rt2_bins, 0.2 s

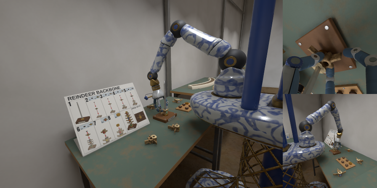R 420 127 815, -27 -5 -96, 56 -82 -11, 37, tips 0 -22 147, 34 19 147, -16 10 146. Base. Camera -177 741 1168, 78 -57 -26, -61 -79 -8

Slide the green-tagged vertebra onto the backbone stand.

0 129 128 129 128 128 128 184 128 125 129 128 128 128 126 131 129 128 128 128
